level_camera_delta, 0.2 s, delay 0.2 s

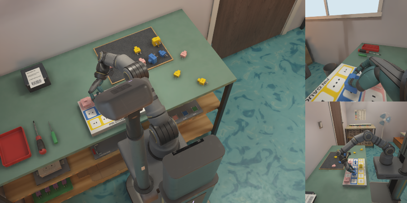R -297 1324 807, 30 73 -62, -90 -1 -44, 2, tips 15 28 104, 14 52 104, 5 34 54. Base. Camera 1415, -2 85 52, 100 3 0

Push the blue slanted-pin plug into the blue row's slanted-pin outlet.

R500511500500500500498t504528486i504472485m500500500 B500500500
